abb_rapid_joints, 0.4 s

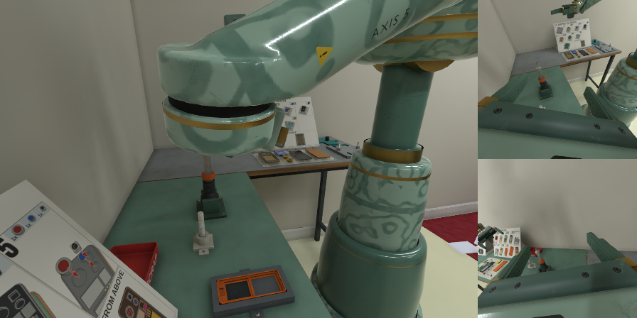R joints -29 21 15 91 -61 55 -132, 330 -336 376, 86 50 -7, 50 -86 1, 110. L joints 25 16 -6 36 125 -115 78, 393 178 301, -7 -95 -30, -94 16 -30, 110. Torso joints 707. Base. Camera 400 539 374, -2 -94 -33, -100 3 -2
T_ROB_R: MoveAbsJ [-29.0,21.3,14.8,90.8,-60.6,54.8,-131.9], vmax, fine, tool0;
T_ROB_R: g_MoveTo 110.0;
T_ROB_L: MoveAbsJ [25.0,15.6,-6.0,35.5,124.6,-114.7,77.6], vmax, fine, tool0;
T_ROB_L: g_MoveTo 110.0;
Set_torso [707.2];
Set_base [0.0,0.0,0.0];

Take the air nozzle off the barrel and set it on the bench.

T_ROB_R: MoveAbsJ [-29.1,21.3,14.9,90.9,-60.6,54.7,-131.8], vmax, fine, tool0;
T_ROB_L: MoveAbsJ [27.7,15.1,-21.4,46.4,102.1,-102.2,47.9], vmax, fine, tool0;
Set_base [0.3,-0.2,0.0];
